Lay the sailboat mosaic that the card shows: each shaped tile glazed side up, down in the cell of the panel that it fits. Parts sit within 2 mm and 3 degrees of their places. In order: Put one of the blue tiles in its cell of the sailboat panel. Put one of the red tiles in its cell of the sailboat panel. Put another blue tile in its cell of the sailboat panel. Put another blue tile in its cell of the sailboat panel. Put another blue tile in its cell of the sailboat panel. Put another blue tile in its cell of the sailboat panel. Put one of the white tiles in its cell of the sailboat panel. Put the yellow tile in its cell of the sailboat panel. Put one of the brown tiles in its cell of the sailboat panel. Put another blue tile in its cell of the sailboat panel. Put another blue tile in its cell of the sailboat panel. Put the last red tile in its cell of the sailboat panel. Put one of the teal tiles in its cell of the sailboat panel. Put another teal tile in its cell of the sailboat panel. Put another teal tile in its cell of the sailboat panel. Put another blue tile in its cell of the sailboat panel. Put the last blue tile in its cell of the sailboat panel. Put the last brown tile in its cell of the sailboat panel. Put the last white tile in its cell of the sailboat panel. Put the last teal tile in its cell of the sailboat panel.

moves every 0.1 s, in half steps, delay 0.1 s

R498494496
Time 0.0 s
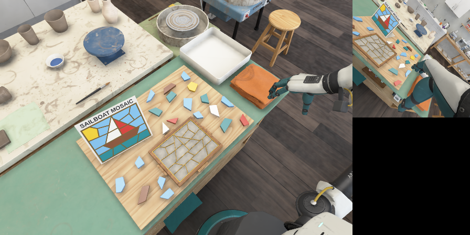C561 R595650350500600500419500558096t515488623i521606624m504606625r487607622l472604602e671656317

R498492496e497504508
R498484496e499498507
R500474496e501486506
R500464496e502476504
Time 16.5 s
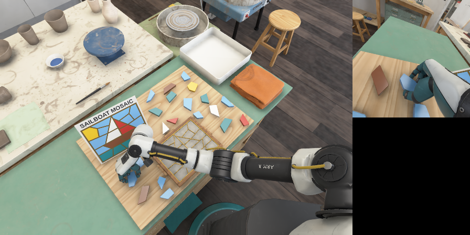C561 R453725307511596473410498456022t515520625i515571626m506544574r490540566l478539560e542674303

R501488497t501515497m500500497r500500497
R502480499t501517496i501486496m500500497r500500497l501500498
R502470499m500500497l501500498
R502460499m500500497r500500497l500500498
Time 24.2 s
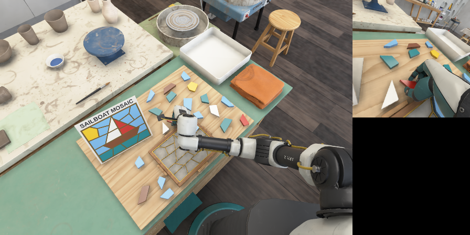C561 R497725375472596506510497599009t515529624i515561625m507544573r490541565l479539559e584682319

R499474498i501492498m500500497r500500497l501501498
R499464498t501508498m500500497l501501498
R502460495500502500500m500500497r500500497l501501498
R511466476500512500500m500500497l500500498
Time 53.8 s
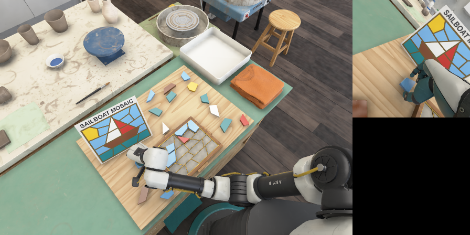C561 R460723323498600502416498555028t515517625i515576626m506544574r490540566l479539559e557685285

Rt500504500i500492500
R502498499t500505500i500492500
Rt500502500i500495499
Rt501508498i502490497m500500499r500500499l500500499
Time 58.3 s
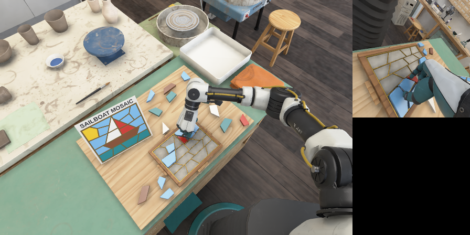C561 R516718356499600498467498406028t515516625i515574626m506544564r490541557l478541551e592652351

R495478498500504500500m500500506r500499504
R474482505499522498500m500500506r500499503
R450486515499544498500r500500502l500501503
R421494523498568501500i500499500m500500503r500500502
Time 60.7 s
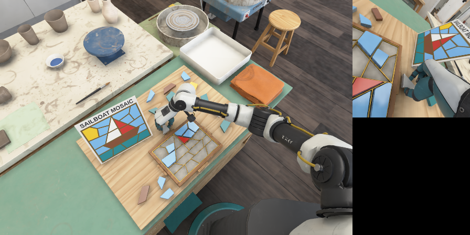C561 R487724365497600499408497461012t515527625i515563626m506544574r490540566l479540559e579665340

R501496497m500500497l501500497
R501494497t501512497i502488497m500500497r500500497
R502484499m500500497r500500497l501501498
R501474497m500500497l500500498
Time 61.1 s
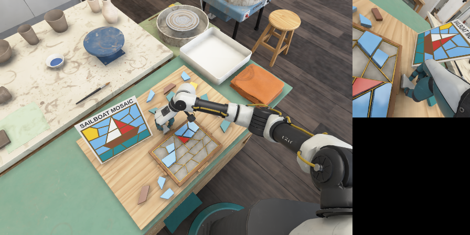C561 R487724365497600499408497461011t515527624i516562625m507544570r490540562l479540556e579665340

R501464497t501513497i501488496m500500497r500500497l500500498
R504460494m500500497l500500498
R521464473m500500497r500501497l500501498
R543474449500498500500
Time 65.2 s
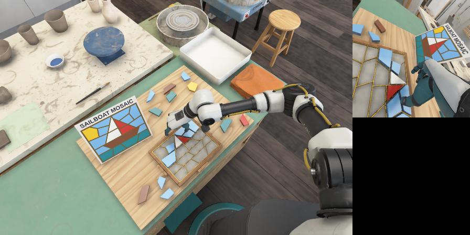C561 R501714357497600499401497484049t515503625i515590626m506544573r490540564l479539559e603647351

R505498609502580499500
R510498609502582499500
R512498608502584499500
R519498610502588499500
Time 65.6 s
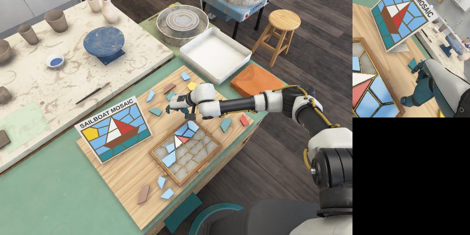C561 R502714380498600501408498539049t515503625i515590626m506543574r490540565l479539560e602650350

R522500608502588499500
R529500603502590499500
R537502597502592499500
R545502590501594497500
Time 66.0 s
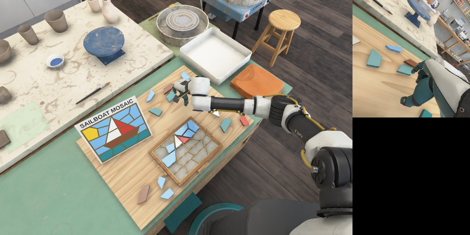C561 R507714404498600501450498586049t515503625i515590626m506543574r490540566l479539560e593659346

R550502581499592498500
R549502564500582500500
R546502548501568497500
R537500530501550497500
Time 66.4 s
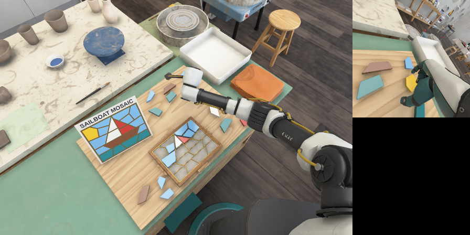C561 R517715422499600501512499599049t515503625i515590626m506543574r490540566l479539560e576662342

R526498515501534497500
R515496504502518499500
hold
hold
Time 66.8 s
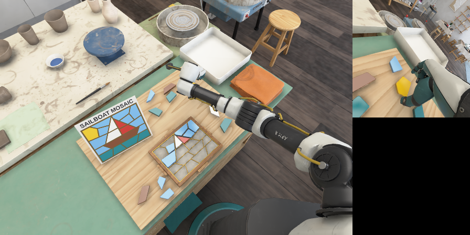C561 R522716427500600502538498592049t515503625i515590626m506543574r490540566l479539560e567660342

hold
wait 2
R503494497
hold
hold
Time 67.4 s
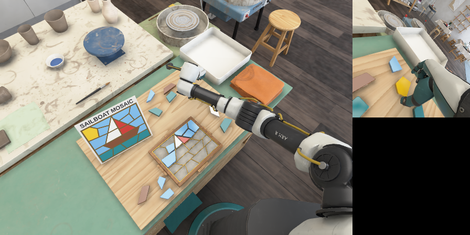C561 R522716427500600502539498592049t515503625i515590626m506543574r490540566l479539560e567660342

hold
R500516496t500504500i500496500
R500534496500498500500
R500538496i500495500
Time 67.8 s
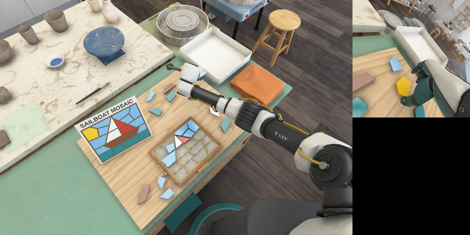C561 R522718427501600502539498592046t515505625i515588626m506543574r490540566l479539560e567660341

R501526497t500503500i500495500
R502516495t500503500i500495500
R503506497500500500500t500503500i500495500
Rt500503500i500495500
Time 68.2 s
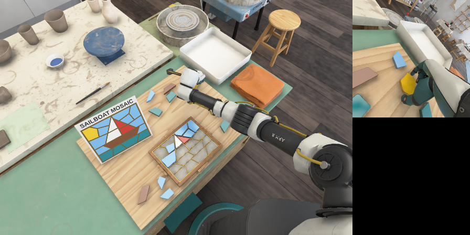C561 R522724427501600501538498593039t515509625i515582626m506543574r490540566l479539560e563661339

Rt500503500i500495500
Rt500503500i500495500
Rt500503500i500495500
Rt500501500i500498500
R502492495t501507499i501493499m500500499r500501499l500500499
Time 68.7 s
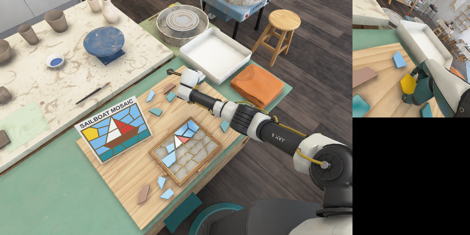C561 R522725427501600501538499593034t515511625i515577626m506543574r490540566l479539560e562661339

R502482495t501513499i501488498m500500497r500500497l501500497
R501472497t501515498i501486497
R501462497t501516498i501484497m500500497r500500497
R501458497500496500500m500500497r500500497l501500497
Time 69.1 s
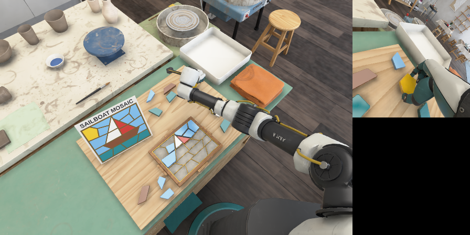C561 R522721427501600501538498593033t515512624i515576625m506543571r490540563l479539557e564661340

R497464499500476500500m500500497
R490472502500452500500m500500497r500500497
R481482495500426500500t500515498m500500497r500501497l500500498
R475488487500410500500
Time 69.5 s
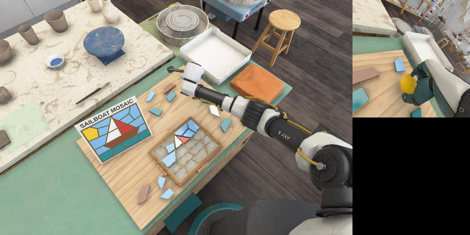C561 R520715427501600502515498599032t515512624i515576625m506543567r490540560l479539555e573660343

R471492473498404501500m500500497r500501498l500501498
R469492463499404503500
R470492454499406503500
R473492446501410502500t501516498m500501498r499501499l500501499
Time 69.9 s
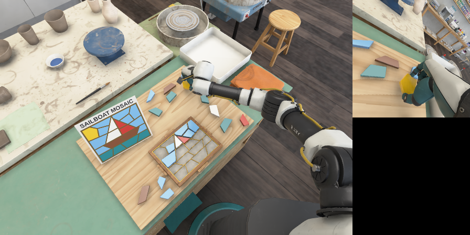C561 R514715422500600501449499586032t515512624i515576625m506543564r491541557l479540552e589655349

R477492442501414502500
R483494440498420501500
R487494440498424501500m500501500r500501499l500501499
R491494439498426501500
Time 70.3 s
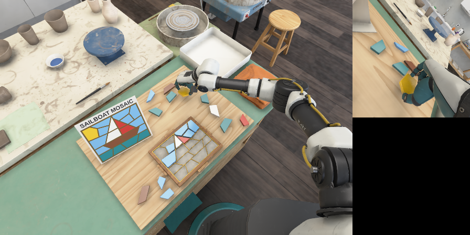C561 R510714410499600501409499541033t515512624i515576625m506544563r490542557l479541552e596646354

R496492434498426501500
R499492433498424501500
R504494429498420501500
R508494427498416501500
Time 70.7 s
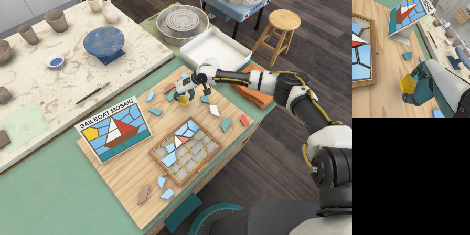C561 R509714397499600501401499488033t515512624i515576625m506545563r490542556l478542551e595640356

R516494426498410501500
R522494430498408501500
R522496439498416501500
R521496452497428499500
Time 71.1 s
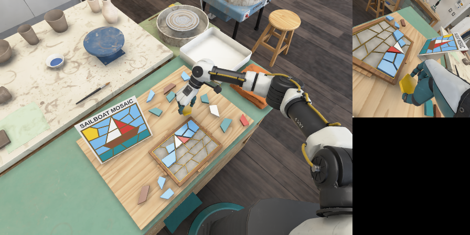C561 R513714383498600500428499431033t515512624i515576625m506545563r490542556l478542551e590643355

R518496466497446499500
R514496477499464498500
R507496486499482498500
hold
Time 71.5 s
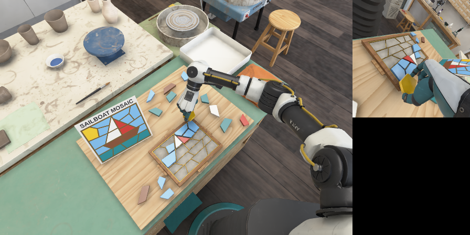C561 R516714377499600499456498410033t515512624i515576625m506545563r490542556l478542551e585648353

hold
hold
B499499502
R501496497 B496497507
B493494514
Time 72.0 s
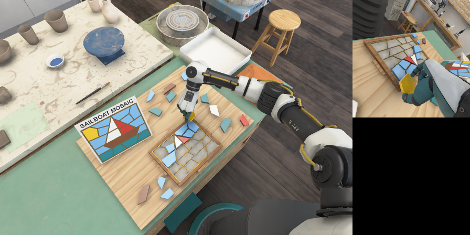C561 R516714376499600498457498410033t515512624i515576625m506545563r490542556l478542551e584649352

B489491522
B484488530
B481485537
B478482543
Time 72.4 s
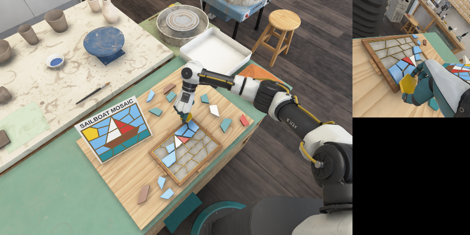C561 R512714375500600498463498407033t515512624i515576625m506545563r490542556l478542551e582649355

B475479549
B473477554
B471476558
B469474562
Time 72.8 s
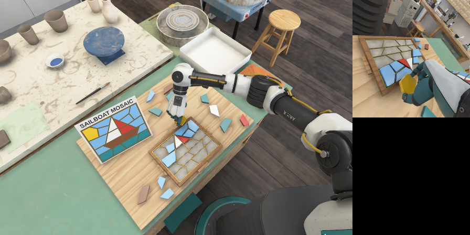C561 R504714370500600498477498403033t515512624i515576625m506545563r490542556l478542551e575649361

B468473564
B467472566
B467471567
B467471567
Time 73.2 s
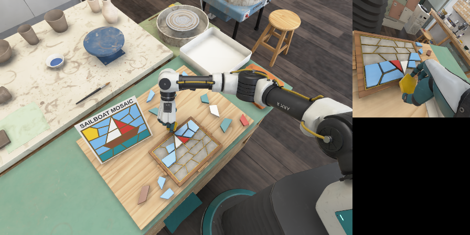C561 R494714362500600498496498400033t515512624i515576625m506545563r490542556l478542551e566649368

B467472566
B468473565
B470474560
B471476557
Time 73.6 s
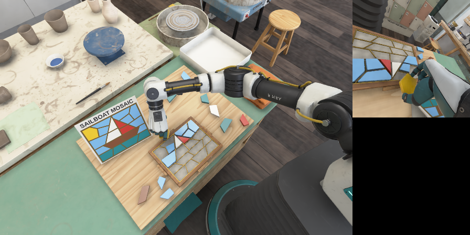C561 R486714353501600498517498401033t515512624i515576625m506545563r490542556l478542551e555649372

B473478553
B476480548
B479482542
B482485535
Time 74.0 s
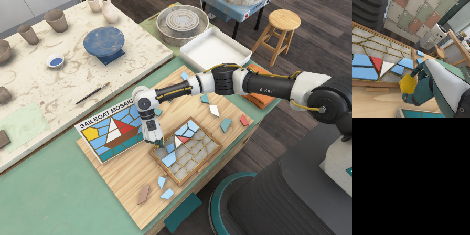C561 R481714344501600498533498406033t515512624i515576625m506545563r490542556l478542551e546649374

B486488529
Rt500515498r500501500 B489491522
B493495514
B497498506
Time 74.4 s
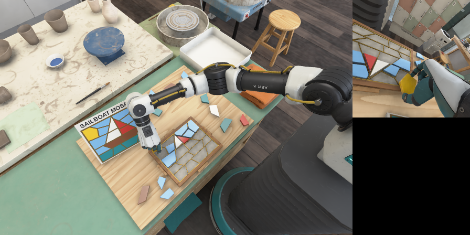C561 R478714338501600498541498409033t515512624i515576625m506545563r490543556l478542551e540649375

hold
hold
hold
hold
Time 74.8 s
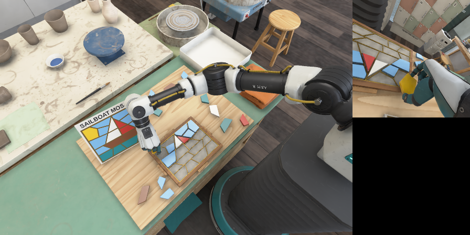C561 R478714337501600498542498409033t514512624i515576625m506545563r490543556l478542551e540649375

hold
hold
hold
R512496493500488500500
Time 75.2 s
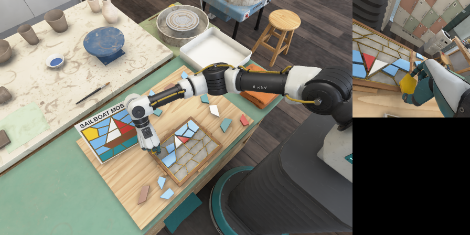C561 R478714337501600498542498409033t514512624i515576625m506545563r490543556l478542551e540649375

R519498488500476500500
R523500483500468500500
R526500485500468500500
R520502487500474500500
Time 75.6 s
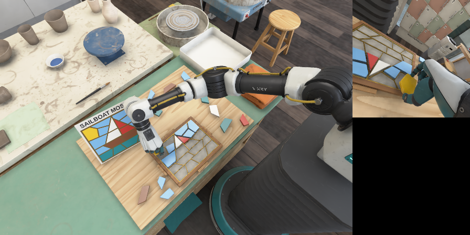C561 R481714336501600498555498416033t514512624i515576625m506545563r490543556l478542551e539651372

R514506492501482502500
R508510494500490500500
R506512498
hold
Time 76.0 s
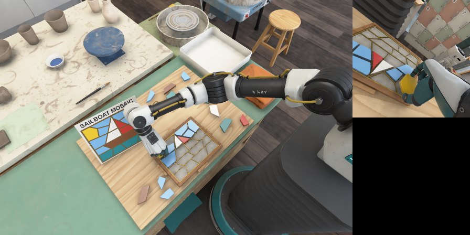C561 R483716334501600498566498425033t514512624i515576625m506545563r490543556l478542551e539654369

hold
hold
R504500500503500501500
R504504500
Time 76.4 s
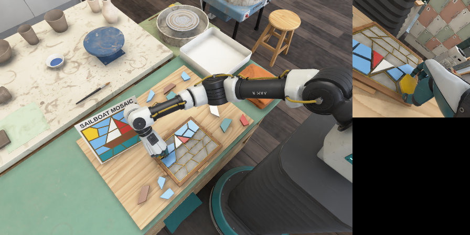C561 R483718334501600499567498425033t514512624i515576625m506545563r490543556l478542551e539655368

R504504500t502516499
hold
R504496498
hold
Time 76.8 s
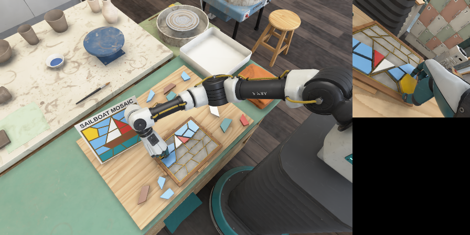C561 R484719334501600499567499425033t515512625i515576625m506545563r490543556l478542551e540656368

hold
R502498499500498500500t500508499i501492499
Rt499500500i500499500
R503498497t500498500i500502500
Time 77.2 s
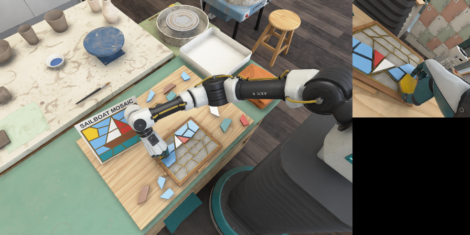C561 R484719334501600499567499426034t515512625i515576625m506545563r490543556l478542551e540656367

Rt500496500i500504500
R504490498t501496500i500505500
R504484498t500497500
R502480499t500501500i500504500m500499505r500500503l500499501
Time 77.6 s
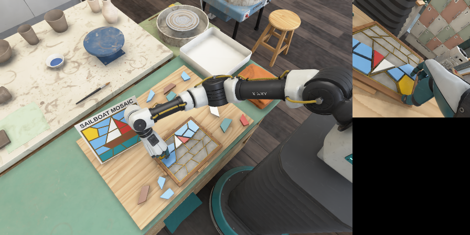C561 R484718334501600499567499426040t515508625i515581625m506545563r490543556l478542551e540656367

R502478495500504500500t500502500m500498507r500499504l501498505
R495480478500520500500m500498507r500496505l500498504
R487486455500542500500m500500506r500498506l501498504
R478490433500564500500t500501500m500500504r500500504l500499504
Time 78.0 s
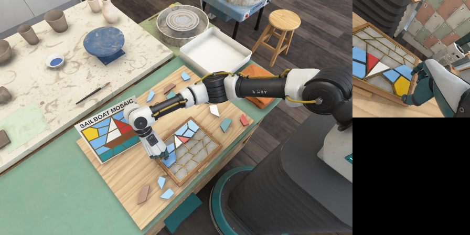C561 R483715331501600499560499420039t515509625i515583625m506543570r490541561l478540555e540654370

R471496421501578502500m500500503r500501503
R468498420499584503500m500500502r500500502l500500503
R470498424498584501500
R472498429498584501500r500499501
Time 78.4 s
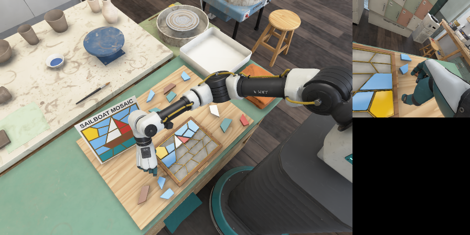C561 R476715315501600500508499400039t515510625i515583625m506543574r490541565l478539559e542656372

R474498435499582503500
R475498441499580503500r500500501
R476498445499582503500
R479500450499584503500
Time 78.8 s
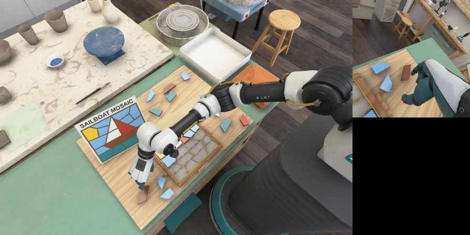C561 R470715302501600499451499413039t515510625i515583625m506543574r490540566l478539559e548665367

R484500457502586504500
R488498462502588504500
R494498466502590504500
R500498474501582502500
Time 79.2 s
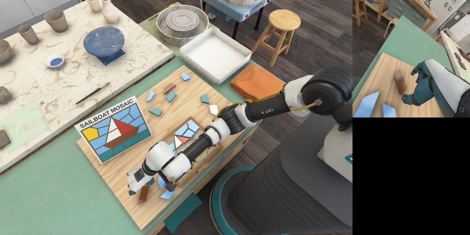C561 R467715294499600498409498458039t515510625i515583625m506543574r490540566l478539560e556678350

R503500481503570501500
R504498489503552501500
R506498493503536501500
R505498496503518501500
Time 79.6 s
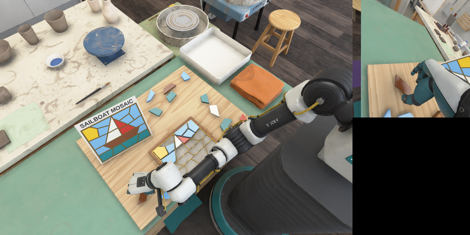C561 R467715290498600499400498502039t515510625i515583625m506543574r490540566l478539560e561683332

R504498498
hold
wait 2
R502502499500502500500t500504500i500495500
R502508499
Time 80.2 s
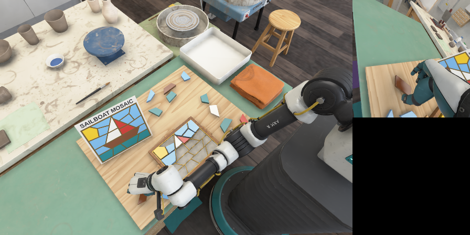C561 R467715290497600500400497507039t515510625i515583625m506543574r490540566l478539560e561683329

R502510499500502500500i500495500
R502510499t500503500i500495500
R502514499t500504500i500495500
R504518498i500495500
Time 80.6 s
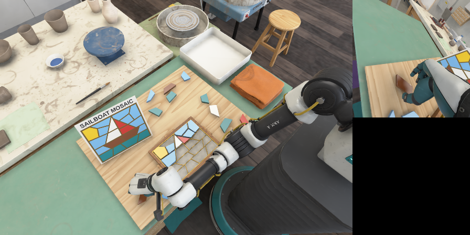C561 R467718290498600500400498508032t515514625i515578625m506543574r490540566l478539560e561683328

R504522500t500504500i500495500
R502522499t500504500i500495500
R502516499t500505500i500495500
R502506499t500505500i500495500
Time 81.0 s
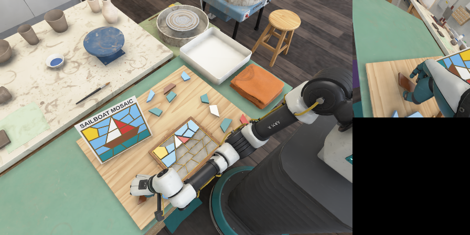C561 R467723290498600500400498508025t515518625i515572625m506543574r490540566l478539560e562684328

R503500501t500505500i500495500
Rt500505500i500495500
Rt500505500i500495500
Rt500502500i500499500
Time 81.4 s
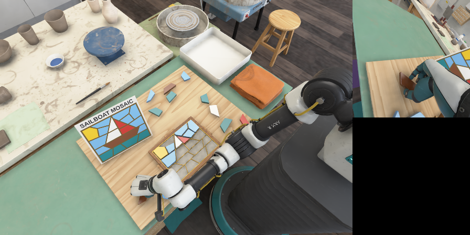C561 R467724290498600500400498508016t515524625i515567626m506543574r490540566l478539560e563684328

R502496499t501506499i501494499m500500499r500500499
R502494499t501511497i502489497m500500497r500500497l501501498
R502484499t501515496i502485495
R502474499m500500497r500500497l501500497
R502464499t501515496i502485495m500500497r500500497l500500498
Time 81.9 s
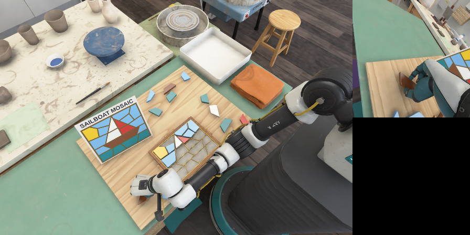C561 R467723290498600500400498508014t515526624i516565625m506543572r490540564l479540558e563684328

R505460502500502500500t501516496i502485496m500500497l500500498
R523464518500510500500m500500497r500500497l500500498
R546474537500520500500
R570486557500528500500m500500497r500500497l500501498
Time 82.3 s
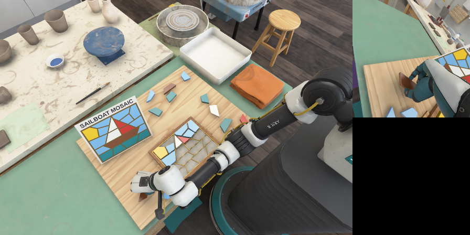C561 R470716293498600500401498513014t514526624i515565625m506544568r491540560l479540555e562684330

R586492570500536500500
R593496575500538500500t502516496m500500497r499501498l500501498
R591496574502540499500
R591496574502540499500
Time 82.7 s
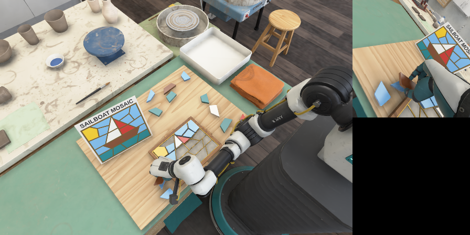C561 R487715307497600500407497538014t514526624i515565625m506544565r490541558l479541553e574687342

R588496573502538499500m500501498r500501499l500501498
R579498566501534497500
R567498556501530497500
R550502540502522499500r500501499
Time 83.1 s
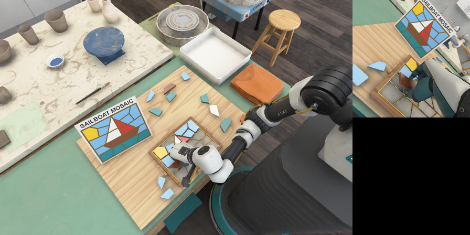C561 R504715322498600501420497561014t515526624i515565625m506545563r490542557l478542551e585687355

R533506525502516499500
R517510510
R507512501
R501508497
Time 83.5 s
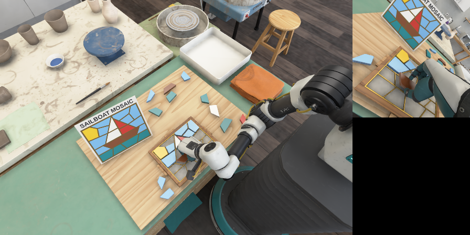C561 R511716327498600502427497568014t515526624i515565625m506545563r490542556l478542551e590686360

hold
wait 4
R498498496
hold
hold
